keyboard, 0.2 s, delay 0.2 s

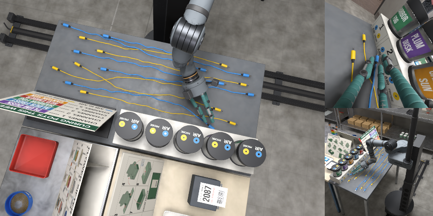R 242 1009 163, 45 50 -74, 26 -87 -43, 29. Base. Camera 1058, 3 98 20, 100 -3 0

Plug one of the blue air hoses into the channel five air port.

> d1 f2 s4
